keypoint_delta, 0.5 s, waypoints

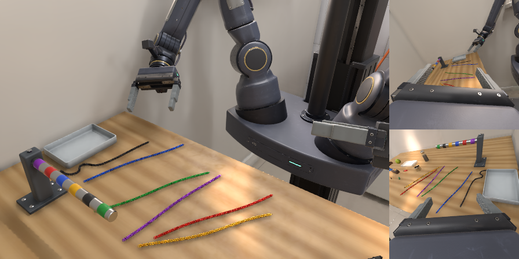R -119 413 794, -15 47 -87, -95 16 25, 110. L 213 283 465, -88 7 47, 45 44 78, 110. Camera 1313, 0 52 85, 100 0 0

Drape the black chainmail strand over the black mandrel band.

R497491435445563519477552594 L500500500
